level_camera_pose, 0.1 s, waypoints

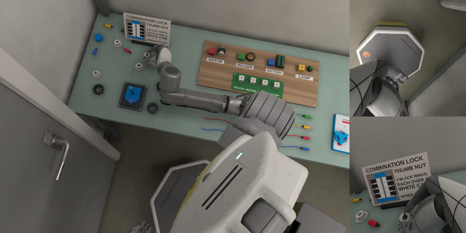R -104 1075 590, -67 67 32, 45 3 89, 7, tips 16 34 134, 17 68 136, 7 47 71, -11 45 62. L -122 1192 -97, 63 -2 78, -13 -99 9, 104, tips 9 10 133, 25 -112 135, 6 -113 135, -11 -113 131. Base. Camera 1920, 1 96 28, 100 -1 0
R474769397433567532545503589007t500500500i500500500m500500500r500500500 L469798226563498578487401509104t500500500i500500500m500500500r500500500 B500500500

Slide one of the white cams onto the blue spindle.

R473767395427567515522503597000t501515496i502486496m500501497r500502499 B499500500
